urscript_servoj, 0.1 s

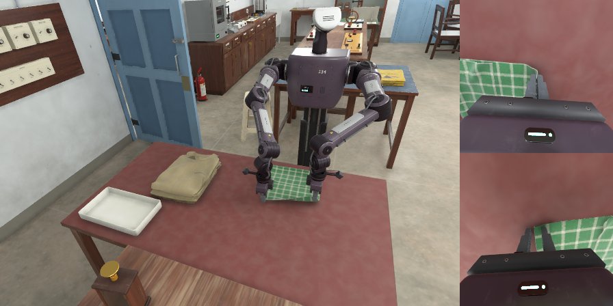R joints 83 4 -126 41 -62 24 42, 595 -127 14, -7 0 -100, -100 -4 7, 21. L joints 83 16 -108 65 -70 3 53, 550 102 43, -3 0 -100, 100 4 -3, 2. Torso joints 775. Base. Camera 1543 157 932, -76 -36 -55, -38 92 -7
servoj([1.4419, 0.0674, -2.1956, 0.7166, -1.0825, 0.4128, 0.7324]) # right
rq_move(207) # right
servoj([1.4421, 0.2765, -1.8845, 1.1261, -1.2188, 0.0534, 0.9194]) # left
rq_move(251) # left
set_torso([0.775])
set_base([0.000, 0.000, 0.0000])

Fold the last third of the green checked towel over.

servoj([1.4452, 0.0832, -2.1852, 0.7494, -1.0820, 0.3938, 0.7409]) # right
rq_move(213) # right
rq_move(255) # left
set_base([0.000, 0.000, -0.0001])
